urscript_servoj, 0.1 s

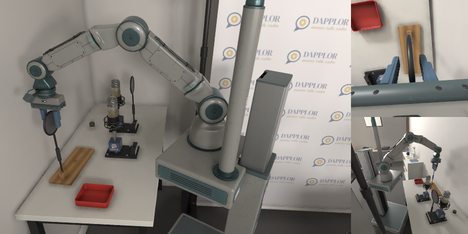R joints -35 43 -6 76 5 62 95, 583 318 280, 0 1 -100, 92 39 0, 36. Torso joints 591. Base. Camera -245 837 786, 42 -78 -47, -87 -50 4
servoj([-0.6031, 0.7458, -0.0996, 1.3187, 0.0851, 1.0785, 1.6592])
rq_move(171)
set_torso([0.591])
set_base([0.000, 0.000, 0.0000])

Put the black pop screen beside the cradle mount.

servoj([-0.6016, 0.7458, -0.0996, 1.3191, 0.0851, 1.0783, 1.6577])
rq_move(254)
set_base([0.000, 0.000, -0.0001])
